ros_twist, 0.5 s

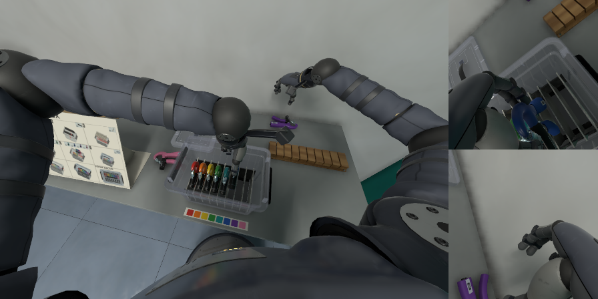R 629 -416 221, 21 -20 -96, 95 28 15, 65, tips 15 7 124, 24 86 125, 7 87 126, -10 41 66, -22 39 59. L 339 -108 227, -26 12 -96, -86 43 29, 50, tips 15 -14 124, 24 -78 126, 6 -80 126, -10 -42 56, -22 -41 51. Base. Camera 122 -18 620, 57 -14 -81, -24 -97 0

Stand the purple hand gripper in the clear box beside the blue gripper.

right_twist: {linear: {x: 0.025, y: -0.063, z: -0.115}, angular: {x: 0.13, y: 0.14, z: -0.69}}
right_gripper: {position: 0.065}
right_thumb: {thumb_x: 0.000, thumb_y: 0.000, thumb_z: 0.000}
right_index: {index_x: 0.000, index_y: 0.000, index_z: 0.000}
right_middle: {middle_x: 0.000, middle_y: 0.000, middle_z: 0.000}
right_ring: {ring_x: 0.000, ring_y: 0.000, ring_z: 0.000}
right_little: {little_x: 0.000, little_y: 0.000, little_z: 0.000}
left_twist: {linear: {x: 0.000, y: 0.000, z: 0.000}, angular: {x: 0.00, y: 0.00, z: 0.00}}
left_gripper: {position: 0.035}
left_thumb: {thumb_x: 0.000, thumb_y: 0.000, thumb_z: 0.000}
left_index: {index_x: 0.000, index_y: 0.000, index_z: 0.000}
left_middle: {middle_x: 0.000, middle_y: 0.000, middle_z: 0.000}
left_ring: {ring_x: 0.000, ring_y: 0.000, ring_z: 0.000}
left_little: {little_x: 0.000, little_y: 0.000, little_z: 0.000}
cmd_vel: {linear: {x: 0.000, y: 0.000}, angular: {z: 0.000}}
